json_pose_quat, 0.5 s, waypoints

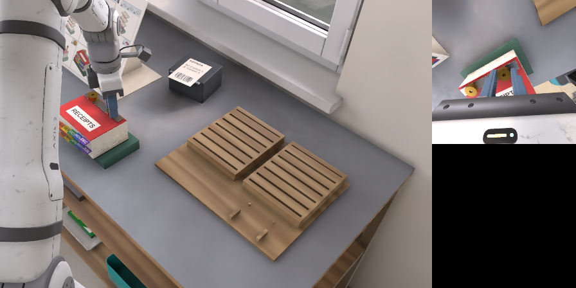R 540 324 120, 1 0 -100, -58 -81 0, 25. Camera -30 -309 826, 62 36 -70, 56 -83 6
{"arm": {"position": [0.540, 0.324, 0.120], "rotation": [0.001, -0.953, 0.304, -0.002], "gripper": 0.025}}

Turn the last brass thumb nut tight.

{"arm": {"position": [0.540, 0.325, 0.120], "rotation": [0.002, -0.665, 0.747, -0.001], "gripper": 0.022}}
